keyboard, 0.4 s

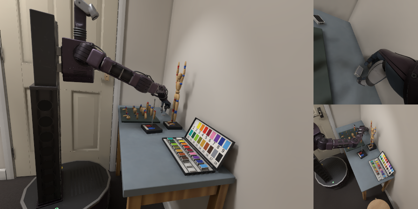R 94 304 1125, 0 100 0, 59 0 81, 25, tips 12 13 104, 13 65 106, 5 37 62, -8 34 55, -18 33 50. Base. Camera 345, 3 22 97, 99 -12 0

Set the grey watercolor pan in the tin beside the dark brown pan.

> d1 f12 w4
